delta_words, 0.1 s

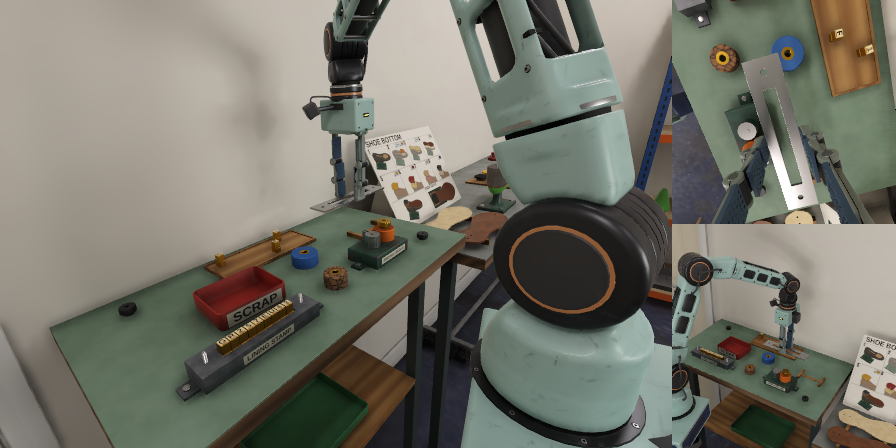R 20 195 710, 0 100 1, -73 -1 68, 41. Base. Camera 343, -2 36 93, 100 5 0

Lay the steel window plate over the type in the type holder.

R left 23 up 9 near 45 tipnear 1 close 9 B500500500
